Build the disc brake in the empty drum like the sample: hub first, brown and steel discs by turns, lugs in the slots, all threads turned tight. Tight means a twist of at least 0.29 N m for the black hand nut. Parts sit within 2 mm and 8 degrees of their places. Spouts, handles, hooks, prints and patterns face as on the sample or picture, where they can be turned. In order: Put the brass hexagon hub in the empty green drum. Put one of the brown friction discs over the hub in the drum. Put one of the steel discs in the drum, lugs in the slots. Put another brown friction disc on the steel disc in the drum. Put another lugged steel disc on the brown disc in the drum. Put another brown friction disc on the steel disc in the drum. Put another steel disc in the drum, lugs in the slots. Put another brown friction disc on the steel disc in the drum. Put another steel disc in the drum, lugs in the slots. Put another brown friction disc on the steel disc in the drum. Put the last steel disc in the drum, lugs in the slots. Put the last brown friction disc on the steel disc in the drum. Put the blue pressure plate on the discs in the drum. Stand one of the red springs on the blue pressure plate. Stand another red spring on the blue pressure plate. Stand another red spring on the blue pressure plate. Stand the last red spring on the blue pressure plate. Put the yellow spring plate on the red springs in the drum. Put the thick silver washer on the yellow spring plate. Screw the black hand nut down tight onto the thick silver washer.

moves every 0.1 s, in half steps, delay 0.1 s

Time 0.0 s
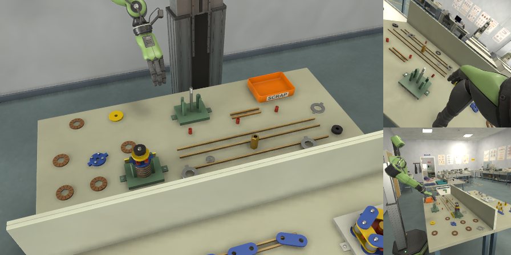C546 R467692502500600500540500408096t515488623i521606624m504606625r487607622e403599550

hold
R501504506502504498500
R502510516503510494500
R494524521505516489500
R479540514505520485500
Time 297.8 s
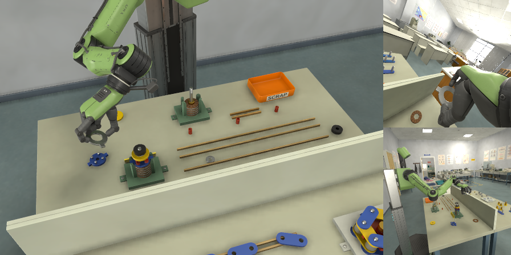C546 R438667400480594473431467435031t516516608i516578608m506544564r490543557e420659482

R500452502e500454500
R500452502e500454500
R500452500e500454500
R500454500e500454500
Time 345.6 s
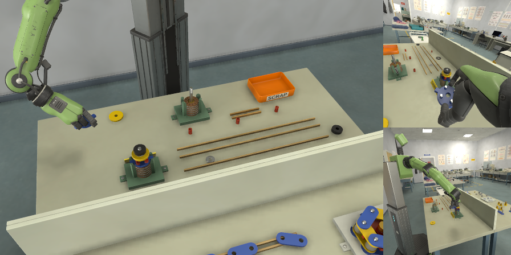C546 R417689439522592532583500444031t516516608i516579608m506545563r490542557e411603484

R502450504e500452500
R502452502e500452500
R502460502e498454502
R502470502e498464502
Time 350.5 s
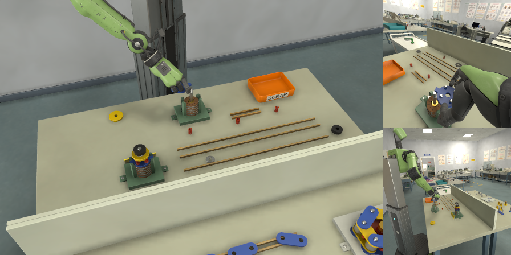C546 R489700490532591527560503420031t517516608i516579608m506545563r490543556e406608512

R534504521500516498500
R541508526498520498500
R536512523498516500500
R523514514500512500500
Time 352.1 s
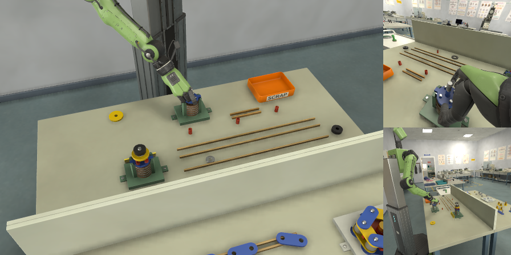C546 R498717495538590519541502409031t516516607i516579608m506545563r490543556e418629536

R500514500498500502500
R500508500
hold
hold
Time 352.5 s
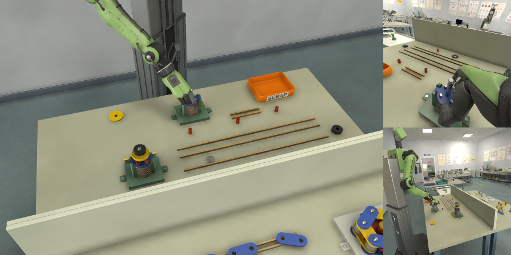C546 R498720495537591519541502409031t516516607i516579608m506545563r490543556e420630537

hold
R500500500t500502500i500497499
R500496500t500500501i500499500
R500494500t500498502i500502502
R500492500500500498500t499497504i499503505
R500492500t499496505i499505507m500499502r500499502
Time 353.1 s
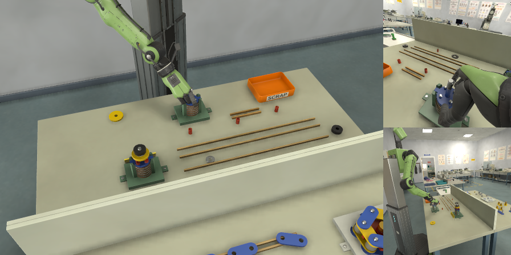C546 R498719495537591519541502409032t515515609i516580609m506545563r490543556e419630537

R500488500m500499505r500499505
R500472500500498500500t500497503m500498507r500497506
R500450500500494500500m500499507r500498506
R498424498500488500500m500500505r500499505
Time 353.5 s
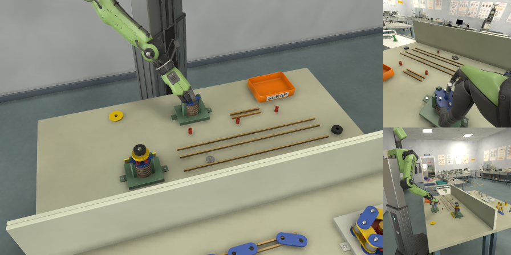C546 R498715495537591520543502410038t515511614i515584615m506543569r490541562e418628535

R499408492500482500500m500501503
R495418472500480500500m500501502
R493446446500484502500
R489498425500500500500m500500501
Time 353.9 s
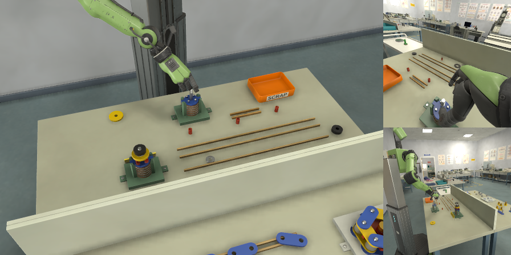C546 R497698491534591524553502415039t515510615i515584615m506544574r490540566e409616521

R485540413498516498500
R482562417496524498500
R481560428496524498500
R485548445498520498500
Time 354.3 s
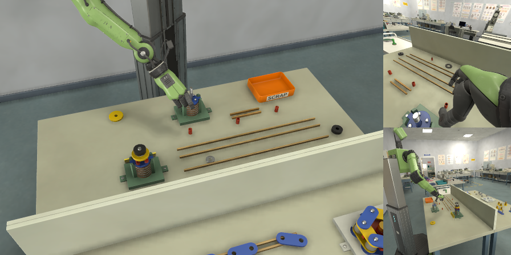C546 R493706474537591519545501410039t515510615i515584615m506544574r490540566e412615511

R492534461500514498500
R498518478500508500500
hold
hold
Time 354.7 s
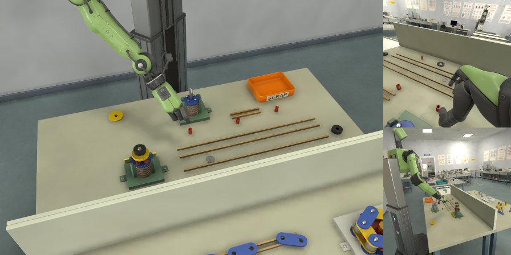C546 R491712467539591516536500407039t515510615i515584615m506544574r490540566e416621512

hold
Ri500501502
Rt501495505i499506506
Rt503488508i499514508
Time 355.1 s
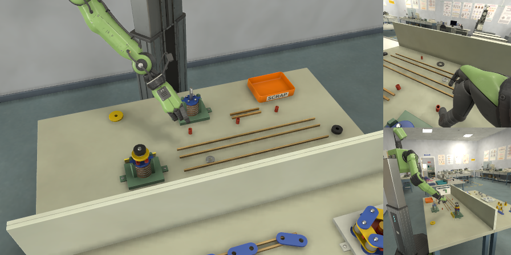C546 R492711467539591516536500407040t515510615i515585617m506544574r490540566e416621512

Rt496482508i500515507
Rt498485504i501511503
Rt501491501i501507500
Rt502496499
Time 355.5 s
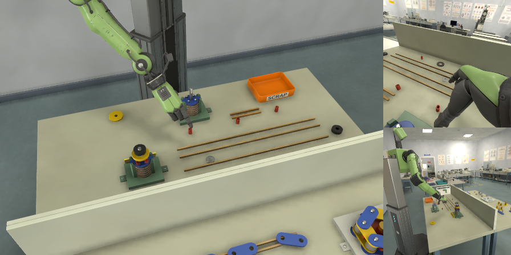C546 R492711467539591516536500407068t513490624i515603625m506544574r490540566e416621512

hold
hold
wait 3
R500504500
R500516500e500516500
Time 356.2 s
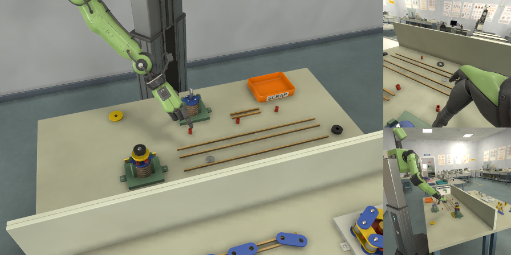C546 R492712467539591516536500407072t515488623i515606624m506544574r490540566e416621512

R500530500e500532500
R502540500e500542498
R502538500e500540500
R502528500e502528502
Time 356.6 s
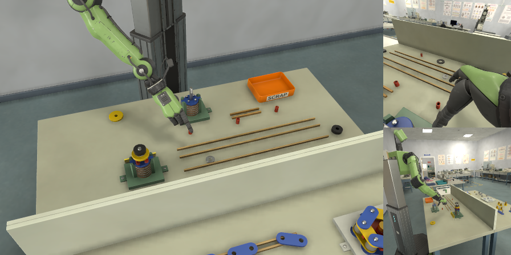C546 R492718467539591516536500407072t515488623i515606624m506544574r490540566e416627512

R500510500
hold
hold
hold
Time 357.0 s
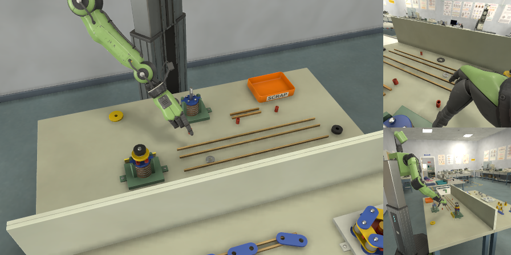C546 R492720467539591516536500407072t515488623i515606624m506544574r490540566e416630512

hold
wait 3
R500504500t500508502i500489502
R500506502t500515502i500482502
R500506502500500500500t500514501i500484501
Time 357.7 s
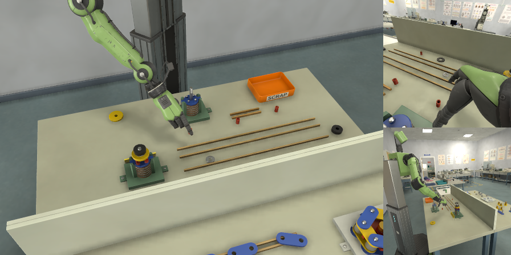C546 R492721467539591515536500407065t515492624i515599625m506544574r490540566e416630512

R500502500i500489500
Ri500489500
Rt500503498i500488500
Rt500509500i500488500
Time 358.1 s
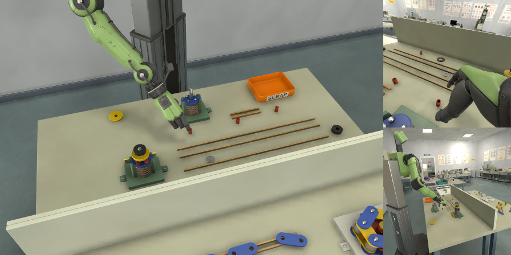C546 R492721467539591515536500407044t515504625i515581626m506544574r490540566e416631513

Rt500512500i500488500
Rt500511500i500494500
Rt500510500i500495500
Rt500510500
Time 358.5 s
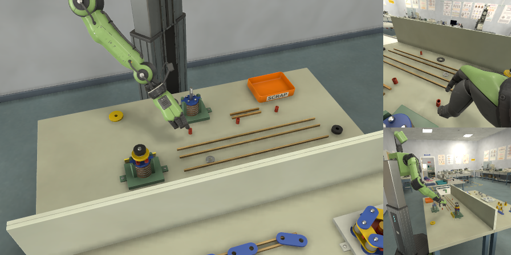C546 R492721467539591515536500407025t515516625i515569626m506544574r490540566e416631513

Rt500500499i500497500
Rt500504499i501493498m500500498r500500499
Rt500504500i500500499m499500500r500500501
Rt500504500m500500501
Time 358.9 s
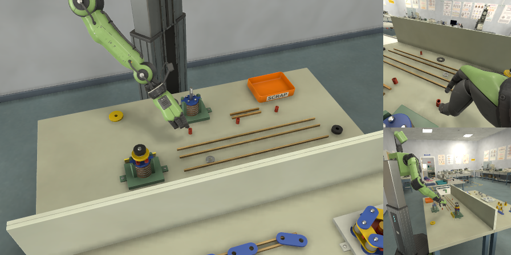C546 R491721467539591515536500407017t515522624i516564625m506544573r490540565e416631513

Rt499500500i499503501m500500501r500500501
Rt500502500i500497500m500500499r500500499
Rt500505499i500493499m500500497r500500497
Ri501494499m500500497
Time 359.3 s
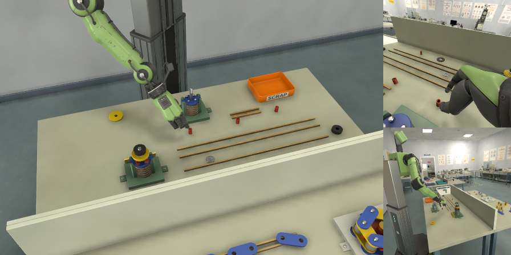C546 R491721467539591515536500407014t515525624i515565625m506544574r490540566e416631513

Rt500500501i500504501m500500501r500500501
Ri499506501
hold
Rm500500501
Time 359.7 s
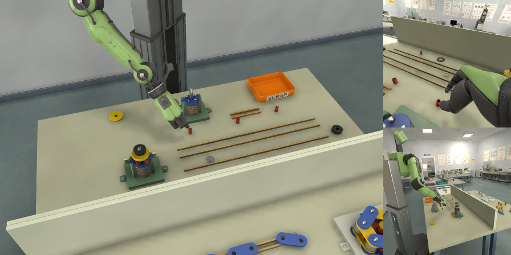C546 R492721467539591515536500407013t515527625i515566625m506544574r490540566e416631513

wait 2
R511514505500504500500
R519530508500508500500
R521540510500510500500
R517540506500508500500
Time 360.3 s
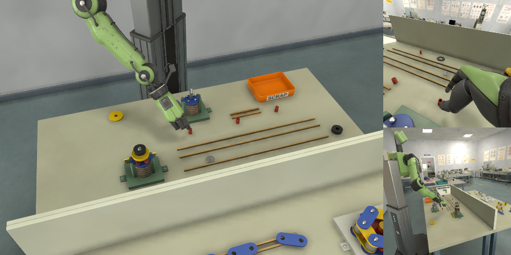C546 R493724468540591514534500406014t515526625i515567625m506544574r490540566e418634516

R508534503500506500500
R502526502
hold
hold
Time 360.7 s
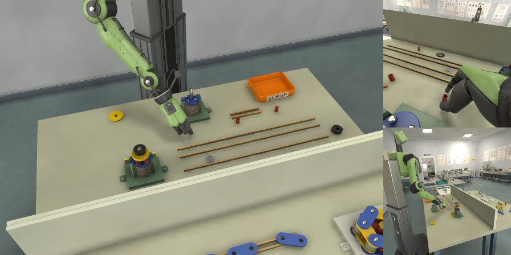C546 R495731469540591512529500404014t515526625i515567625m506544574r490540566e424641520

R502500500
hold
Rt500506499i500496500
Rt500507499i500495500
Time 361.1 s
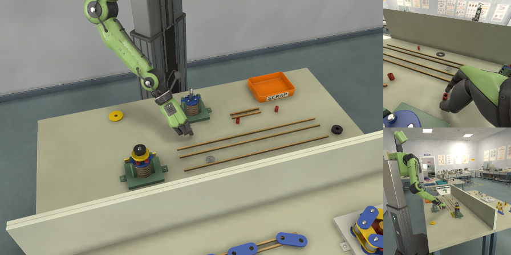C546 R495732469541591512529500404014t515526625i515567625m506544574r490540566e424641521

hold
Rt500504500i501495500
Rt500503500i501495500
Rt500503500i501495500
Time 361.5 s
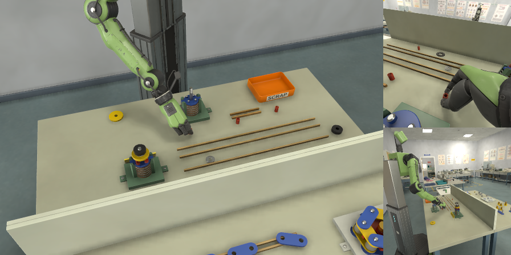C546 R495732469541591512529500404005t515533624i515562625m506544574r490540566e424641521

Rt500500499i500498500
Rt500505498i500495498m500500499r500500499
Rt501507498i501493497m500500497r500500497
hold
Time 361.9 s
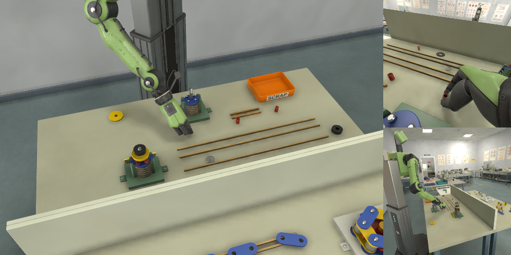C546 R496732469541591512529500404003t515533624i516559626m506544574r490540566e424641521

Rm500500497r500500497
Rt501507498m500500497r500500497
Rm500500497
Rm500500497r500500497
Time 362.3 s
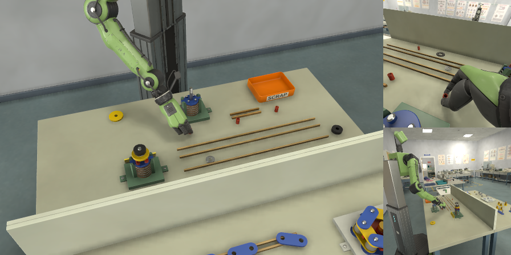C546 R495732469540591512529500404002t515534624i516558625m506544570r490540562e424641521

hold
Rm500500497r500501498
R500498500
R500492500
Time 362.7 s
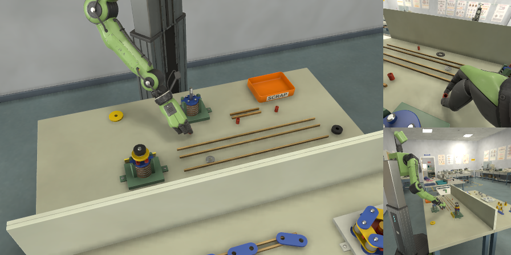C546 R495732469540591512529500404002t515535624i516558625m506544566r490541559e424641521

R500482500500498500500m500500498r500501499
R500470500500496500500
R502460502500494500500
R511450513500492500500
